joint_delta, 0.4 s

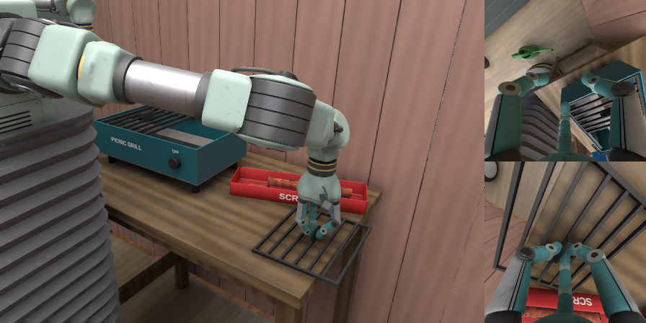R joints 57 80 -79 87 -117 81 76, 383 -570 23, 0 1 -100, 5 100 1, 0, tips 0 -14 145, 5 2 145, -4 2 146. L joints 104 46 -101 99 -114 106 14, 508 253 227, 0 0 -100, 100 -8 0, 59, tips 0 38 147, 33 -19 146, -33 -19 147. Torso joints 325. Base. Camera -323 -770 510, 80 44 -41, 49 -87 2

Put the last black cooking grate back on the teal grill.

R578525535571447645485541t500529481i465481463m535480462 L500502500501500499500501t500501500i500500500m500500500 B500500500
